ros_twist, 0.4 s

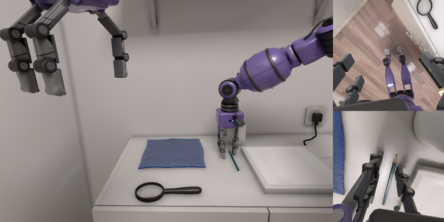R 486 -574 21, 0 0 -100, -89 -45 0, 34. L 549 -5 375, 0 0 -100, 0 -100 0, 128. Camera 286 210 423, 50 -82 -28, -86 -51 -5

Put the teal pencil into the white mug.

right_twist: {linear: {x: -0.014, y: -0.001, z: -0.001}, angular: {x: 0.00, y: 0.00, z: 0.00}}
right_gripper: {position: 0.034}
left_twist: {linear: {x: 0.000, y: 0.000, z: 0.000}, angular: {x: 0.00, y: 0.00, z: 0.00}}
left_gripper: {position: 0.128}
